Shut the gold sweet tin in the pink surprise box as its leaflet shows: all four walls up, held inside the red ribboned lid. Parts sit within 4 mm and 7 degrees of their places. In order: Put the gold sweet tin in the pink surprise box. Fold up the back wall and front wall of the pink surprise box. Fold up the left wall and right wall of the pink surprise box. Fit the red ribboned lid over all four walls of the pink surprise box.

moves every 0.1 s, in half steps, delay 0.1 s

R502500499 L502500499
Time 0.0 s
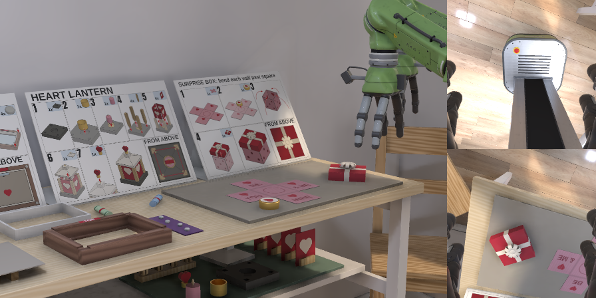C512 R614576721500600500447500415126t518426647i518574647m482574647r482426647e668533671 L583576636500600500553500585126t518574647i518426647m482426647r482574647e624534575

hold
Re497512503 Le500498500
hold
R499498498
L499498498
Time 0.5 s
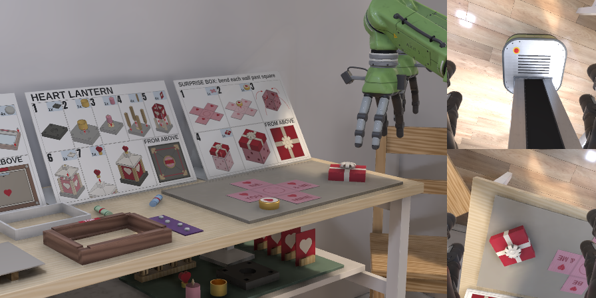C512 R614576721500600500447500415126t518426647i518574647m482574647r482426647e668534671 L583576636500600500553500585126t518574647i518426647m482426647r482574647e624534575

hold
hold
hold
B503503497
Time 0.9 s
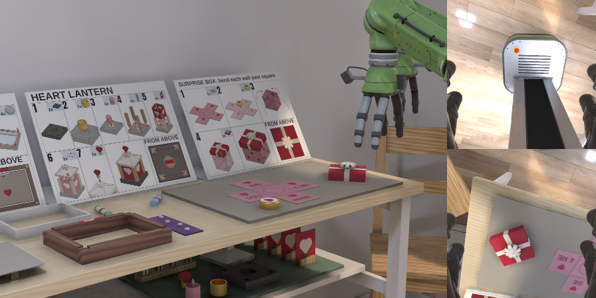C512 R614576721500600500447500415126t518426647i518574647m482574647r482426647e668534671 L583576636500600500553500585126t518574647i518426647m482426647r482574647e624534575

B511509490
B521516481
B531523472
B539530465
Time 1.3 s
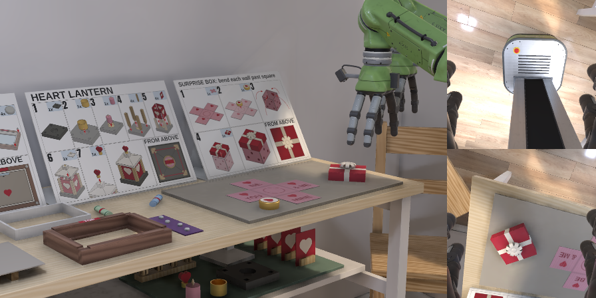C512 R613575722499600500444499417126t518426647i518574647m482574647r482426647e664534670 L580575638499600500556500583126t518574647i518426647m482426647r482574647e617534575

B546535460
B550537456
B552538455
B552538454
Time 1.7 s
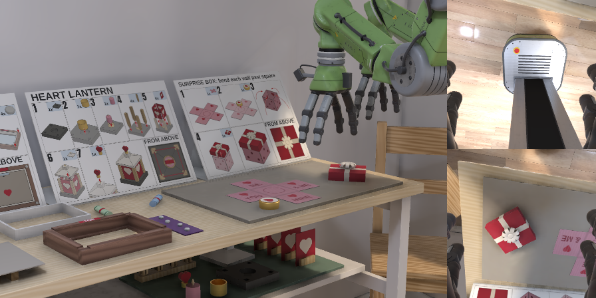C512 R598575726500600500434500425126t518426647i518574647m482574647r482426647e646534668 L554576647500600500566500575126t518574647i518426647m482426647r482574647e590534579

B549536457
B543532461
L506498500 B537527467
B528521474
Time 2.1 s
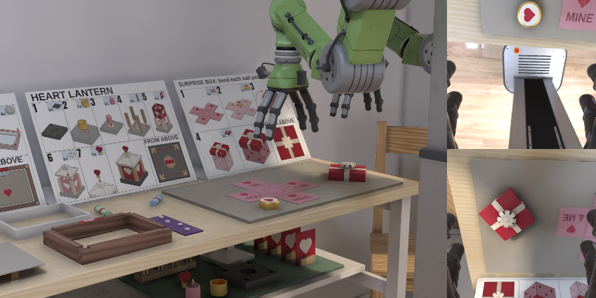C512 R587576732500600500425500434126t518426647i518574647m482574647r482426647e627534668 L534576659500600500575500566126t518574647i518426647m482426647r482574647e559534587

B519515483
B509507492
hold
hold
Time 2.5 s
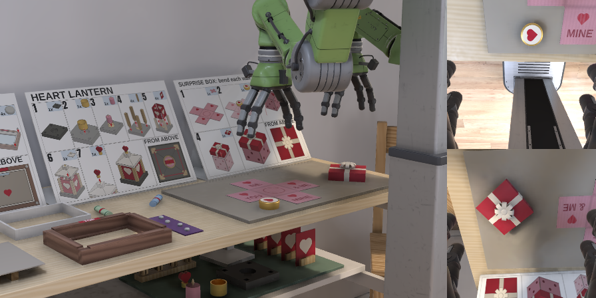C512 R583576734500600500422500437126t518426647i518574647m482574647r482426647e619534668 L527576664500600500578500563126t518574647i518426647m482426647r482574647e546534592

hold
hold
hold
hold
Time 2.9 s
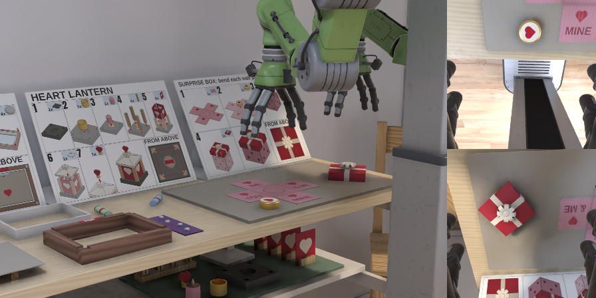C512 R585576734500600500422500437126t518426647i518574647m482574647r482426647e619534669 L529575663500600500578500563126t518574647i518426647m482426647r482574647e547534592

hold
hold
hold
hold
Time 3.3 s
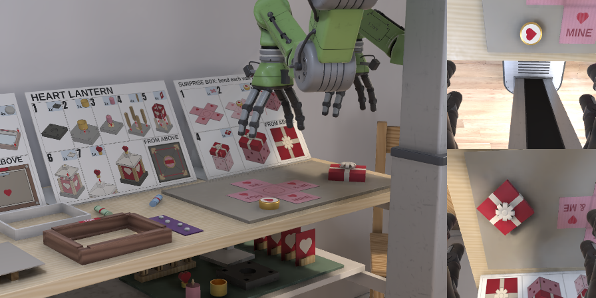C512 R584576734500600500422500437126t518426647i518574647m482574647r482426647e619534669 L528576664500600500578500563126t518574647i518426647m482426647r482574647e547534592

hold
hold
hold
hold
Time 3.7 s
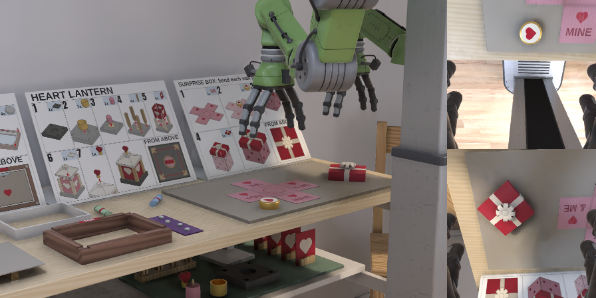C512 R584576734500600500422500437126t518426647i518574647m482574647r482426647e619534669 L528576664500600500578500563126t518574647i518426647m482426647r482574647e547534592

hold
hold
hold
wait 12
Re499512503 Le500498500
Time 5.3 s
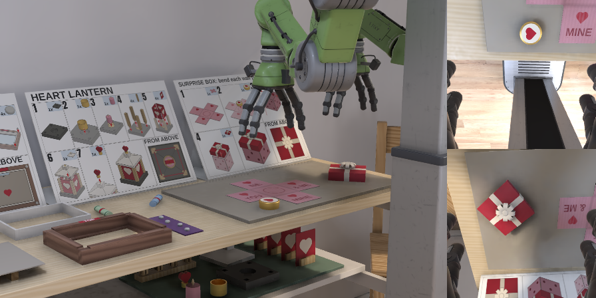C512 R584576734500600500422500437126t518426647i518574647m482574647r482426647e619534669 L528576664500600500578500563126t518574647i518426647m482426647r482574647e547534592

R501500496t500502500i500498500m500498500r500502500 L500500500500498500500t500498500i500502500m500502500r500498500
R494506477t500508500i500492500m500492500r500508500 L501506502500482500500t500492500i500508500m500508500r500492500
R486514454t500512500i500488500m500488500r500512500 L500514506500462500500t500488500i500512500m500512500r500488500
R481522432t500511500i500489500m500489500r500511500 L499522511500444500500t500489500i500511500m500511500r500489500
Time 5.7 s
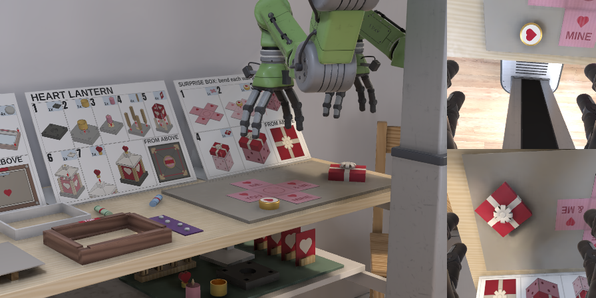C512 R583577731500600500422500437121t518431647i518568647m482568647r482432647e620536668 L528577664500600500572500570122t518569647i518431647m482431647r482569647e547534592

R478526419t500508499i500489499m500489499r500511499 L499528515500430500500t500491500i500511500m500511500r500489500
R477530408497498499500t500506500i500489500m500489500r500511500 L499530515500422500500t500494500i500511500m500511500r500489500
R475530407t500505500i500489500m500489500r500511500 L499530515501420502500t500496500i500511500m500511500r500489500
R475530407t500506500i500488500m500488500r500512500 L500530517501420502500t500495500i500511500m500511500r500489500
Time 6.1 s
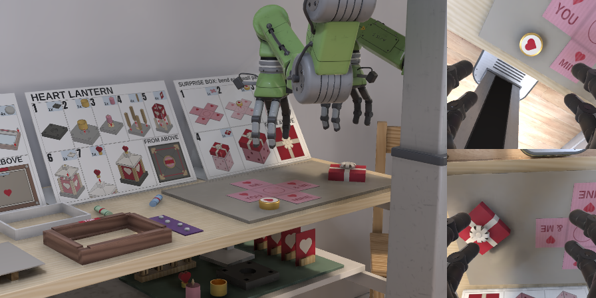C512 R578582714501600500423501437096t518442647i518554647m482554647r482446647e626539659 L528583667500600499527500596096t518557647i518445647m482445647r482555647e546540596

R475530409t500507500i500489496m500489496r500511496 L500530517500422500500t500493500i500511497m500511497r500489497
R478528417t500508500i500489492m500489492r500511492e539504497 L501528515502430499500t500492500i500511493m500511493r500489493e499512509
R480524429t500509500i500488486m500488486r500512486 L500522513502440499500t500492499i500512487m500512487r500488487
R484518440t500509497i500490487m500490487r500510487 L499518509500452500500t500491497i500505493m500505493r500495493
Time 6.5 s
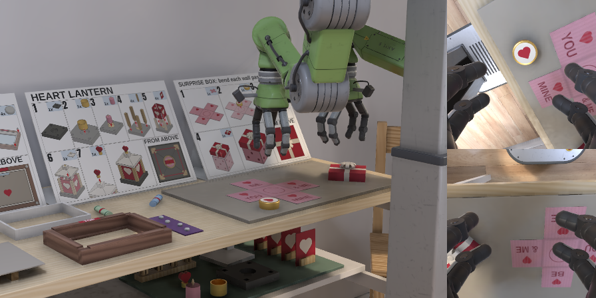C512 R574588697501600500423501437076t518450647i518541643m482541643r482459643e636542656 L527588671500600500478500598077t518551647i518458644m482458644r482542644e545545598

R488514453t500509493i500496493m500496493r500504493 L498514507500464500500t500491494i500504493m500504493r500496493
R493508475t500509489i500497496m500497496r500503496e508500504 L499508504501478502500t500491491i500502496m500502496r500498496e499514504
R497504491t500510487i500499499m500499499r500501499e499500503 Lt500495493e499508503
R499500498497498499500t500511495i500493497m500493497r500507497 Lt500496493
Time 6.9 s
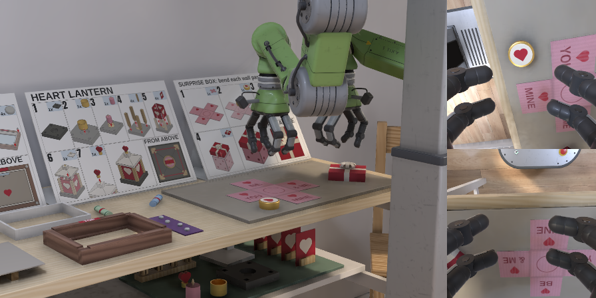C512 R571591688501600500423501437053t518463638i518532631m482532631r482468631e640542658 L527592673500600500451500587056t518538639i518466633m482466633r482534633e545547600

Rt500498502i500499500m500499500r500501500 L501498497t500497495
Rt500499499 Lt500497499i500503499m500503499r500497499
Rt500502497i500498499m500498499r500502499 Lt500497502i500507498m500507498r500493498
Rt500510496i500488496m500488496r500512496 Lt500500499i500500501m500500501r500500501
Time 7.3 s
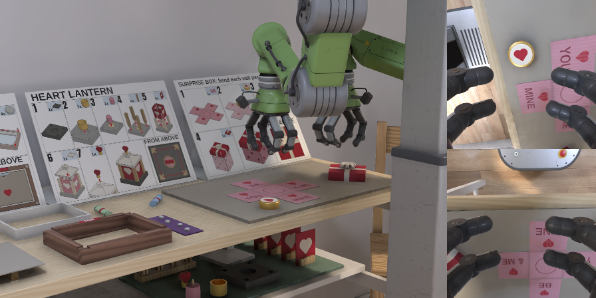C512 R571591687502600499423500436047t518466635i518530631m482530631r482470631e639542658 L527592672500600500451500587050t518534635i518468632m482468632r482532632e545547600

R502504499t500502497i500502500m500502500r500498500 L500504500t500500497i500498501m500498501r500502501
R502514499e502516499 L500514500e501518502
R499530498e501532497 L500530500e500534500
R499544498e500548500 L501544497e500548500
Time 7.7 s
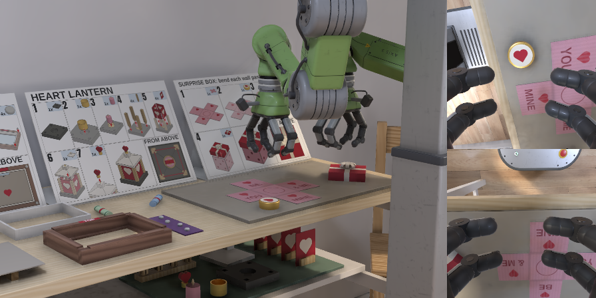C512 R571594688501600499423500436043t518470631i518529630m482529630r482471630e640544658 L527594673500600500451500587050t518533633i518467633m482467633r482533633e545548600

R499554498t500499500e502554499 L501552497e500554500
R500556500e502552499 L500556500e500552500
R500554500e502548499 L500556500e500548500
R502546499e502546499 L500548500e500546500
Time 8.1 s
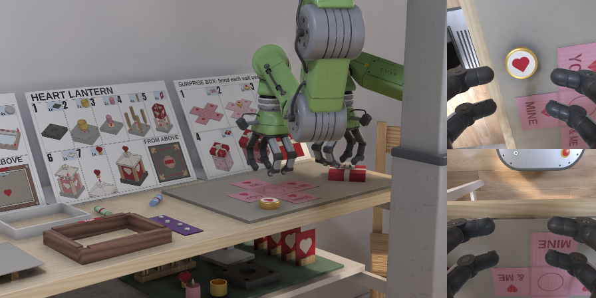C512 R571605688501600499423500436046t518469631i518531630m482531630r482469630e640554658 L527606673500600500452500587050t518533632i518467633m482467633r482533633e545559600

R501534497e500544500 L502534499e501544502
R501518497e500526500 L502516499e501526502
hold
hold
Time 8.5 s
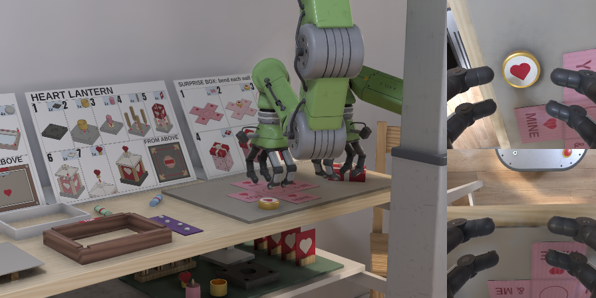C512 R571611687501600499423500436046t518469631i518531630m482531630r482469630e640563658 L527612673499600500451500587050t518533632i518467633m482467633r482533633e545568600

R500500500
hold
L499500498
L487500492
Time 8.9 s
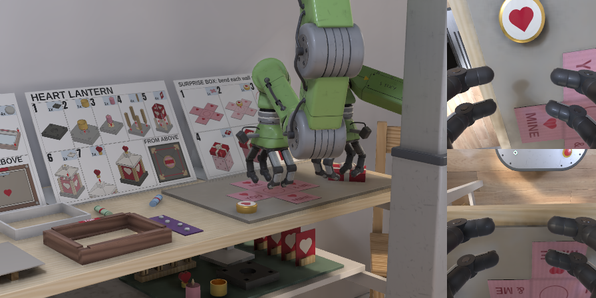C512 R571611687501600499423500436046t518469631i518531630m482531630r482469630e640563658 L527612673500600500451500587050t518533632i518467633m482467633r482533633e545567600

L470500481
L459500474501500497500
L454500471
L457500474
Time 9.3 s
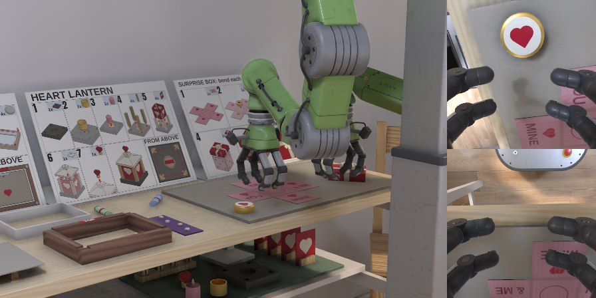C512 R571611687501600499423500436046t518469631i518531630m482531630r482469630e640563658 L521612669501600500452500587050t518533632i518467633m482467633r482533633e546567598

L466500480
L479500488
L492500494
hold
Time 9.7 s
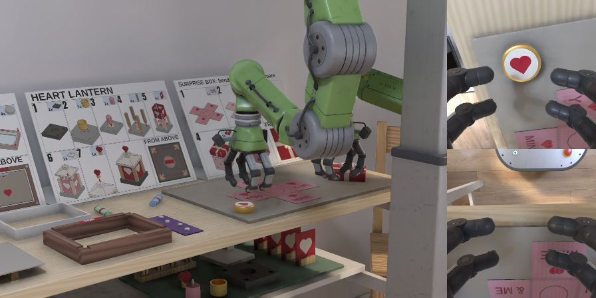C512 R571611687501600499423500436046t518469631i518531630m482531630r482469630e640563658 L514612665501600501452500588050t518533632i518467633m482467633r482533633e547567598

hold
L497514497
L491532492499500503500
L489542493
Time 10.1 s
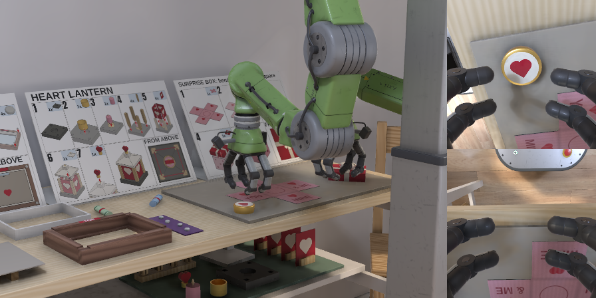C512 R571611687501600499423500436046t518469631i518531630m482531630r482469630e640563658 L514614665501600500452500587050t518533632i518467633m482467633r482533633e547567598

L492544496
L497540497
L499530496
L501514497
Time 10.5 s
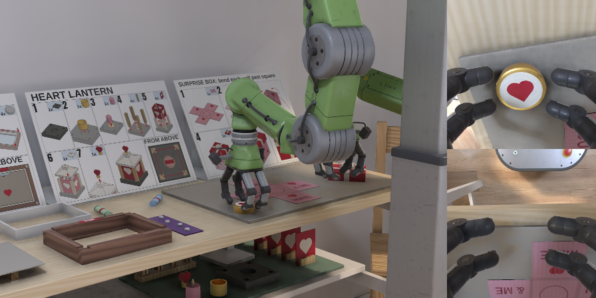C512 R571611687502600499423500436046t518469631i518531630m482531630r482469630e640563658 L512623664500600499452501588050t518533632i518467633m482467633r482533633e548569597

hold
L502500499
hold
Lt500497498i500502498m500502498r500498498
Lt500491498i500508498m500508498r500492498
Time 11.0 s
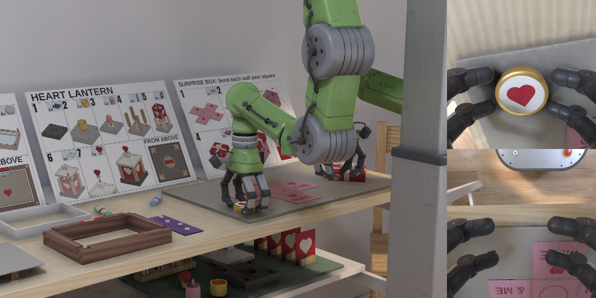C512 R571611687501600499423500436046t518469631i518531630m482531630r482469630e640563658 L512624664500600500452500587050t518533632i518467633m482467633r482533633e548569596

Lt500499500i500501500m500501500r500499500
Lt500498499i500504498m500504498r500496498
Lt500496499i500503499m500503499r500497499
Lt500492499i500506499m500506499r500494499
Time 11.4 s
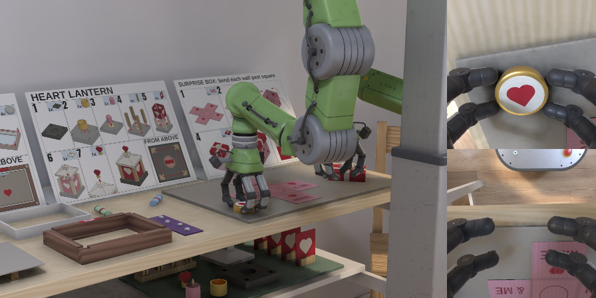C512 R571611687501600499423500436046t518469631i518531630m482531630r482469630e640563658 L512624664500600500452500588043t518530631i518471631m482471631r482529631e548569596

Lt500495500
Lt500502500i500501500m500501500r500499500
Lt500501499i500502499m500503499r500498499
Lt500498498i500505497m500506497r500495497
